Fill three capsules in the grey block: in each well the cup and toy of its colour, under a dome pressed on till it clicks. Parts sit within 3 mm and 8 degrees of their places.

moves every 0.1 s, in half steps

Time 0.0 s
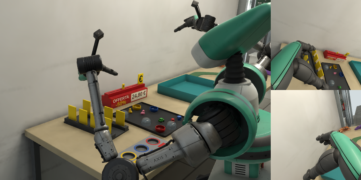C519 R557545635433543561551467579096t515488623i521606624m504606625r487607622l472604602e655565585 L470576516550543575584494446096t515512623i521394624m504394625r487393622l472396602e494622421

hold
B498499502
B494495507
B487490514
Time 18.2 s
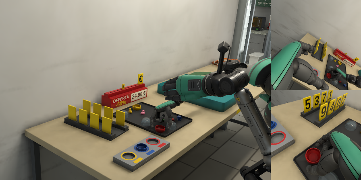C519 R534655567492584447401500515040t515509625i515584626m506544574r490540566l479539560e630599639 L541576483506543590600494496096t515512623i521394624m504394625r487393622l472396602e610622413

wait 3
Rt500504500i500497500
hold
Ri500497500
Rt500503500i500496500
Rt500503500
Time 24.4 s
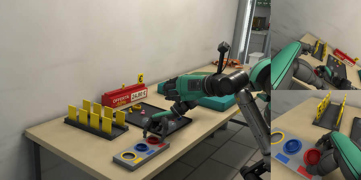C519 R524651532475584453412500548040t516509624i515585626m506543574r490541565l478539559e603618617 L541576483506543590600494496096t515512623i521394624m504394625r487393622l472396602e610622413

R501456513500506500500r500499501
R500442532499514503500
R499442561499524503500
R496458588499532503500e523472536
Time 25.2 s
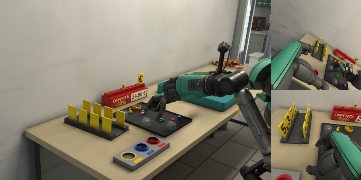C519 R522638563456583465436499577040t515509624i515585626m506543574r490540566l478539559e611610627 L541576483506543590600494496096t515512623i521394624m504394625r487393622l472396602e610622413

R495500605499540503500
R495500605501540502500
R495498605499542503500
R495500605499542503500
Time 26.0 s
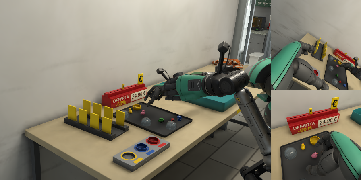C519 R519639607441580492487500599040t515509624i515585626m506543574r490540566l478539559e620604634 L541576483506543590600494496096t515512623i521394624m504394625r487393622l472396602e610622413

R494512604501534502500
R494516593499528503500
R496516575498520501500
R496514555500510500500
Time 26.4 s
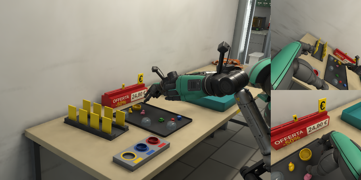C519 R517642625440580502504501600040t515509624i515585626m506543574r490540566l478539559e622603635 L541576483506543590600494496096t515512623i521394624m504394625r487393622l472396602e610622413

R498510533
R500504515
hold
hold
R487504499
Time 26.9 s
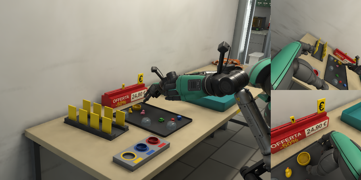C519 R517643628440580503505500600040t515509624i515585626m506543574r490540566l478539559e623603635 L541576483506543590600494496096t515512623i521394624m504394625r487393622l472396602e610622413

R472512500
R461522499
R459528499
R465532499
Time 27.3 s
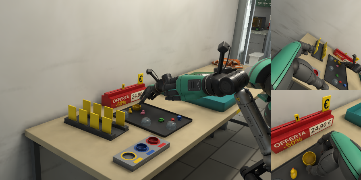C519 R510647628440580503505500600040t515509624i515585626m506543574r490540566l478539559e618607632 L541576483506543590600494496096t515512623i521394624m504394625r487393622l472396602e610622413

R477532501
R489530500
R496526500
R500520500
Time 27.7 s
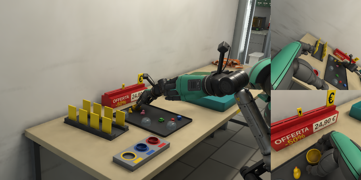C519 R507653628440580503505500600040t515509624i515585626m506543574r490540566l478539559e615610630 L541576483506543590600494496096t515512623i521394624m504394625r487393622l472396602e610622413

R500514500
hold
hold
R502500499
hold
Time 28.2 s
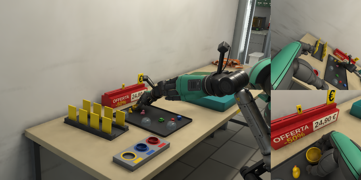C519 R507655628440580503505500600040t515509624i515585626m506543574r490540566l478539559e615611629 L541576483506543590600494496096t515512623i521394624m504394625r487393622l472396602e610622413

hold
Rt500505500i500497500
hold
Ri500496500
Rt500504500i500496500
Ri500496500
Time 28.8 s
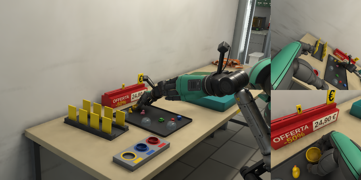C519 R507655628440580503505500600033t515514624i515581626m506543574r490540566l478539559e615611629 L541576483506543590600494496096t515512623i521394624m504394625r487393622l472396602e610622413

Rt500503500i500495500
Rt500503500i500495500
Rt500504500i500494500
Rt501500500i500497500
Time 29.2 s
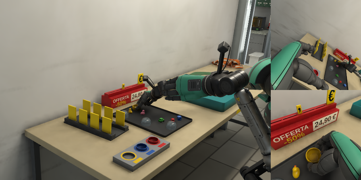C519 R507655628440580503505500600028t515516624i515576626m506543574r490540566l478539559e615611629 L541576483506543590600494496096t515512623i521394624m504394625r487393622l472396602e610622413

Rt500504500i500495499r500500499
Rt501506499i501494498m500500497r500500497l501501497
Rt500508499i500493499
R500490500m500500497r500500497
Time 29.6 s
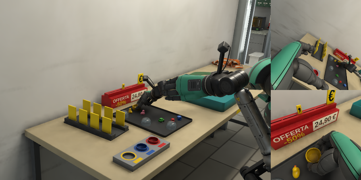C519 R507655628440580503505500600027t515517624i515575625m506543572r491540564l479540557e615611629 L541576483506543590600494496096t515512623i521394624m504394625r487393622l472396602e610622413

R500474500m500500497r500500497l500500498
R500452496500494500500t500506499i501493499m500500497l500500498
R499430487500486500500m500500497r499501498l500500498e510470515
R500414472500478500500
